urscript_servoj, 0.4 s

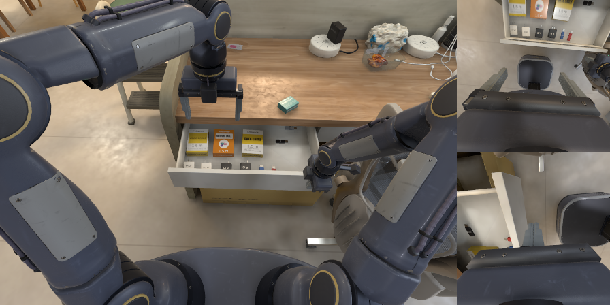R joints 10 39 -4 116 -47 22 -60, 414 -269 106, 8 0 -100, -100 0 -8, 0. L joints -30 26 1 84 -18 81 36, 443 54 415, 0 0 -100, 0 -100 0, 110. Torso joints 442. Camera 44 1 829, 57 2 -82, 3 -100 0
servoj([0.1788, 0.6876, -0.0669, 2.0239, -0.8169, 0.3841, -1.0531]) # right
rq_move(255) # right
servoj([-0.5295, 0.4622, 0.0159, 1.4580, -0.3091, 1.4162, 0.6217]) # left
rq_move(0) # left
set_torso([0.442])

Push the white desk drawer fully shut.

servoj([0.1762, 0.7147, -0.0781, 2.0095, -0.8253, 0.3674, -1.0445]) # right
